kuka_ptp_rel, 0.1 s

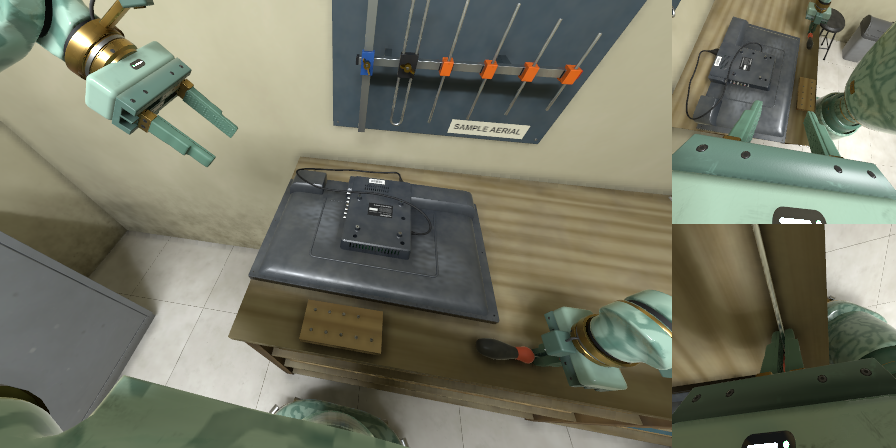R joints 61 80 -83 127 -140 80 116, 340 -353 734, 0 1 -100, -100 -5 0, 5. L joints 94 73 -63 111 157 -95 -21, 446 240 1057, 0 -71 -71, -100 0 0, 60. Torso joints 236. Base. Head 11 53. Camera 184 15 1262, 59 12 -80, 20 -98 0

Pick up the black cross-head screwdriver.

R: GRIP(0.0)
